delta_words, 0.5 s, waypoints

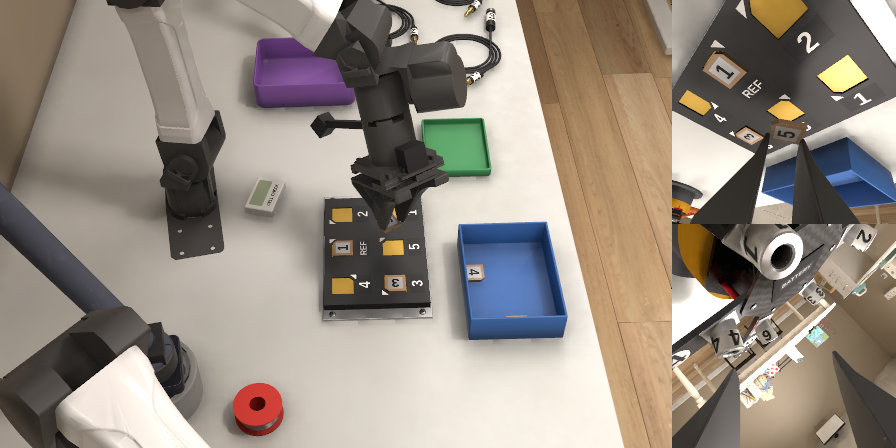R 96 755 276, 77 42 49, -24 -53 82, 75. L 32 818 783, 19 91 -37, 84 4 53, 24. Camera 877, -3 73 69, 100 4 0

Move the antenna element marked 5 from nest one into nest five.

L down 13 near 11 tipaway 2 cw 29 tipleft 1 close 5
